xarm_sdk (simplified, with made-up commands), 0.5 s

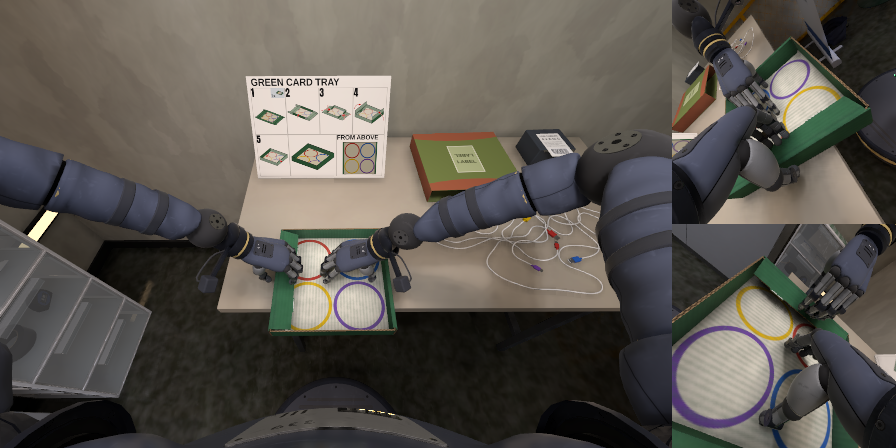R 417 -33 815, 2 2 -100, -1 100 2, 96, tips 16 -9 123, 21 106 124, 4 107 125, -12 107 121, -28 104 103. L 403 135 846, 1 -1 -100, 0 100 -1, 40, tips 15 -19 124, 21 -75 125, 4 -72 124, -12 -75 122, -27 -77 109. Base. Head 0 54. Camera 120 0 1463, 58 0 -81, 0 -100 0
right.set_servo_cartesian([417.2, -33.2, 815.3, 178.7, 1.0, -179.7])
right.set_gripper_position(850)
right.move_thumb(16.1, -9.0, 122.5)
right.move_index(21.3, 105.7, 124.2)
right.move_middle(4.0, 106.7, 125.1)
right.move_ring(-12.3, 106.8, 121.5)
right.move_little(-27.6, 103.6, 102.6)
left.set_servo_cartesian([402.6, 135.2, 845.6, -179.5, 0.5, -179.8])
left.set_gripper_position(351)
left.move_thumb(14.6, -18.8, 124.2)
left.move_index(20.8, -75.2, 125.4)
left.move_middle(4.3, -71.6, 123.9)
left.move_ring(-12.4, -75.3, 121.9)
left.move_little(-27.4, -77.3, 109.1)
base.move(0.0, 0.0, 0.0)
head.move(0.0, 54.3)

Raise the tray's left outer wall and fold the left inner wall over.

right.set_servo_cartesian([415.2, -36.2, 803.8, 180.4, 0.1, -179.4])
right.set_gripper_position(846)
right.move_thumb(17.2, -8.0, 123.3)
right.move_index(21.2, 105.8, 124.1)
right.move_middle(4.1, 104.7, 126.4)
right.move_ring(-12.3, 106.9, 121.4)
right.move_little(-27.9, 104.9, 101.8)
left.set_servo_cartesian([402.2, 135.7, 838.8, -186.1, -0.1, -179.9])
left.set_gripper_position(265)
left.move_thumb(14.6, -24.9, 124.2)
left.move_index(20.8, -67.9, 125.5)
left.move_middle(4.3, -68.7, 125.6)
left.move_ring(-12.4, -67.5, 121.9)
left.move_little(-27.4, -69.8, 109.1)
